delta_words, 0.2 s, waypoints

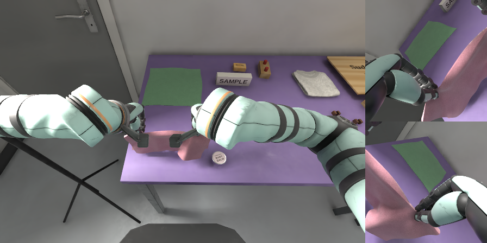R 38 373 245, -1 100 0, -12 0 99, 0, tips 12 32 105, 18 42 105, 3 43 106. L -113 372 246, 0 100 0, -16 0 -99, 0, tips 13 -32 105, 19 -41 105, 7 -41 105. Base. Head 0 45. Camera 516, 0 81 59, 100 0 0

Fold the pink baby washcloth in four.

R right 1 down 3 away 5t504529485i497482490m502490494 L left 1 down 4 away 5t503471486i496520489m497509495 B500500500 E500500
